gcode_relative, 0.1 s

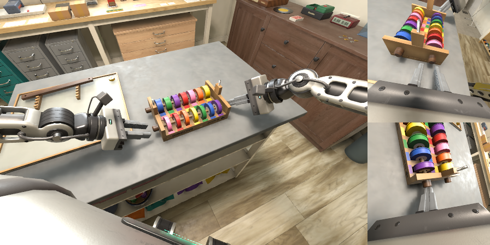R 538 -19 43, 17 72 -68, 56 50 67, 0. L 335 222 38, 54 -61 -57, -75 -66 0, 27. Base. Head 18 52. Camera 112 23 427, 59 19 -79, 31 -95 0

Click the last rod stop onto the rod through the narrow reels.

T1 G91 G1 X1.9 Y-2.8 Z1.6
T2 G91 G1 X-0.4 Y4.8 Z1.9 A0.3 B0.4 C0.2 S27.0
